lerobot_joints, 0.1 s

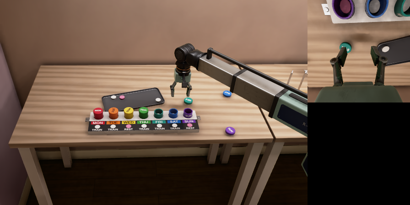R joints 50 89 156 156 0 -89 39, 547 -590 928, 0 0 -100, 100 2 0, 63. Torso joints 684. Base. Camera 753 573 1842, -5 -77 -64, -100 4 3
{"j1.pos": 50.0, "j2.pos": 88.6, "j3.pos": 155.7, "j4.pos": 155.6, "j5.pos": 0.3, "j6.pos": -88.6, "j7.pos": 38.8, "grip.pos": 66, "t1.pos": 684.4, "forward.pos": 0.0, "left.pos": 0.0, "turn_left.pos": 0.0}

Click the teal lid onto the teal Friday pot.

{"j1.pos": 53.5, "j2.pos": 87.3, "j3.pos": 151.0, "j4.pos": 151.0, "j5.pos": 0.0, "j6.pos": -87.3, "j7.pos": 35.3, "grip.pos": 66, "t1.pos": 684.4, "forward.pos": 0.2, "left.pos": 0.0, "turn_left.pos": 0.0}
